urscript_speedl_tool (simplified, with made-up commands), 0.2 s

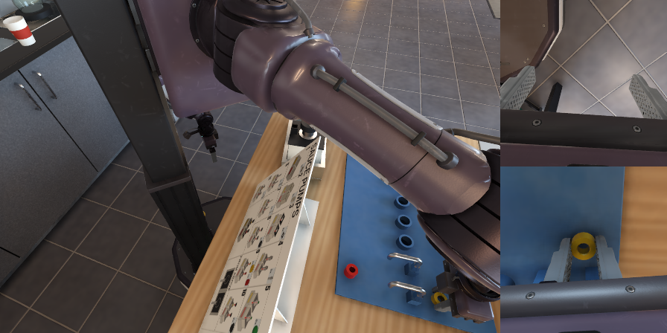R 406 669 142, 0 100 0, -26 0 -96, 26. L -213 934 841, 0 100 0, -36 0 93, 110. Base. Camera 1478, -2 78 62, 100 3 0

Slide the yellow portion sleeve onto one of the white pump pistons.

right: speedl(in_tool([-0.009, -0.014, -0.119, 0.00, 0.00, 0.00]), a=5)
right: rq_move(206)
left: speedl(in_tool([0.000, 0.000, 0.000, 0.00, 0.00, 0.00]), a=5)
left: rq_move(0)
set_base([0.000, 0.000, 0.00])
